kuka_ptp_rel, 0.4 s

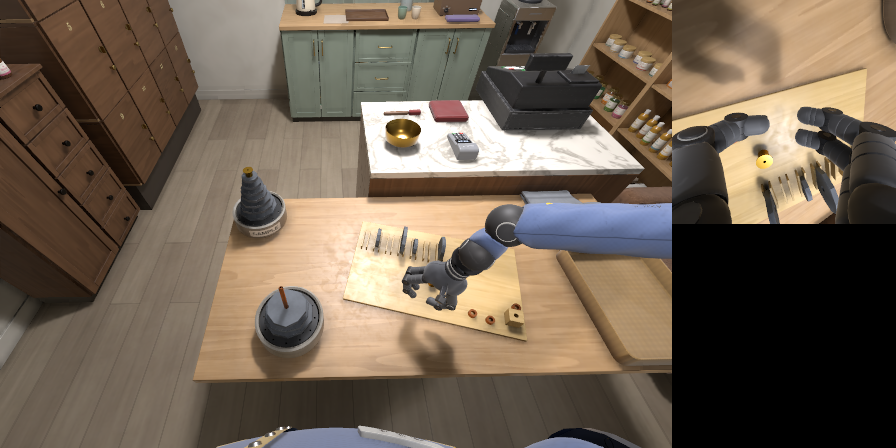R joints 73 60 -110 120 -47 -18 80, 550 -253 892, 8 27 -96, 48 83 28, 31, tips 0 -29 159, 15 25 160, -15 25 160. Torso joints 916. Base. Head 0 50. Camera 133 -8 1727, 64 0 -77, 0 -100 0

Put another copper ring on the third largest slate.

PTP_REL {A1 2.72, A2 -2.47, A3 -4.21, A4 -5.51, A5 -8.19, A6 -1.58, A7 -12.31}
GRIP(30.3)
